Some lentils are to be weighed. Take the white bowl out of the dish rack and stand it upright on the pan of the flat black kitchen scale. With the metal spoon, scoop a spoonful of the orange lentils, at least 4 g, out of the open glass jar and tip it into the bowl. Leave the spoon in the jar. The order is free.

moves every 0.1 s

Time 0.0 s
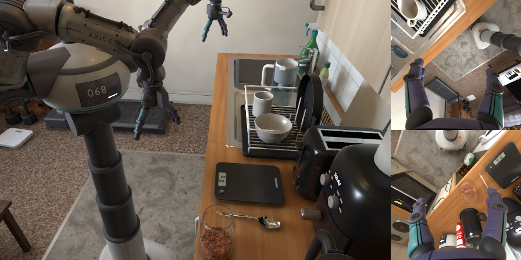C535 R478589379500600500577500564084t500450596i508549597m492549597e424534381 L514580505500600500423500436083t500550596i508451597m492451597e496530453

hold
R500502500 L500502500
R500507500e500508500 L500507500e500508500
R500514500e500516500 L500514500e500516500
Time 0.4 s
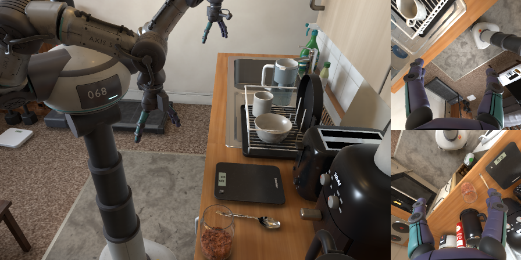C535 R478592379500600500577500564084t500450596i508549597m492549597e424535380 L514582505500600500423500436083t500550596i508451597m492451597e496531453

R500521500e500520500 L499521500e500520500
R499525500e501521500 L499525500e501521500
R499525500e500521500 L500525500e501521500
R500521500e500521500 L500521500e500520500
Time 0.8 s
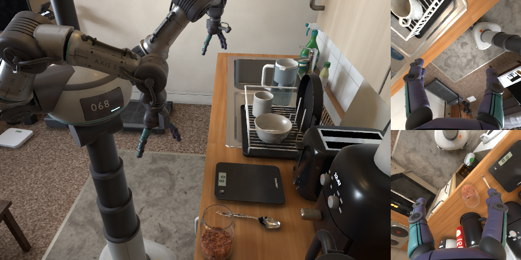C535 R478603379500600500577500564084t500450596i508549597m492549597e424544380 L514593505500600500423500436083t500550596i508451597m492451597e496540453

R500519500e500520500 L500518500e500520500
R499519500e500520500 L500519500e500520500
R499520500e500520500 L499520500e500520500
R500519501e500520500 L499519500e500520500
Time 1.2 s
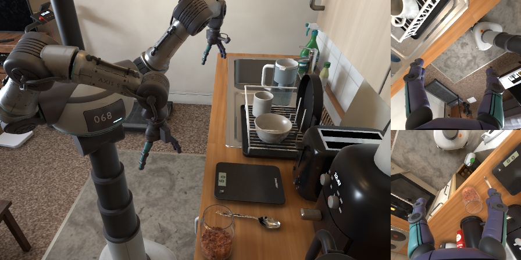C535 R478611379500600500577500564084t500450596i508549597m492549597e424553380 L514602505500600500423500436083t500550596i508451597m492451597e496549453

R500519500e500520500 L500519500e500520500
R500518500e500520500 L500518501e500520500
R500513500e499519501 L500513501e499519500
R500506500e499511501 L500506500e498511500
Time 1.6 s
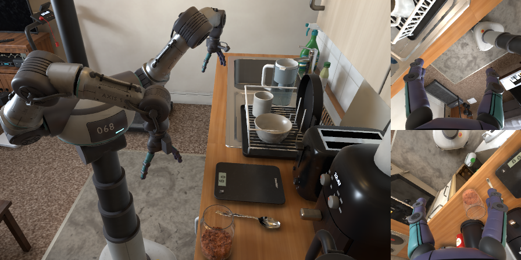C535 R478618379500600500577500564084t500450596i508549597m492549597e424562381 L514609505500600500423500436083t500550596i508451597m492451597e496558453

hold
hold
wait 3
Rt500497499i500503499m500503499
Rt500490494i500511494m500511494
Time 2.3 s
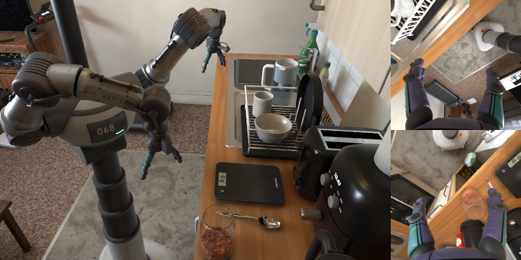C535 R478618379500600500577500564084t500449596i508550597m492550597e424563381 L514609505500600500423500436083t500550596i508451597m492451597e496559453

Rt500482488i500519488m500519488
Rt500481485i500520485m500520485
Rt500485487i500515487m500515487
hold
